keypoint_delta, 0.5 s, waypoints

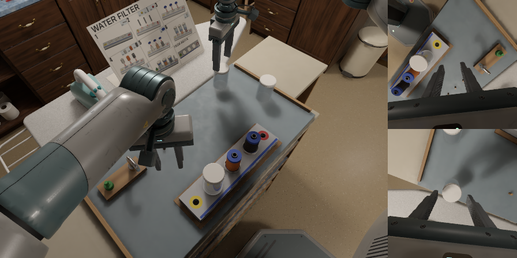R 83 597 693, 0 100 0, -52 0 -85, 76. L -79 540 256, 1 100 0, -100 1 -8, 43. Base. Camera 738, -3 83 55, 100 3 0

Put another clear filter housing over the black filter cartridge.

R500500500 L314565504509499470489500528 B500500500
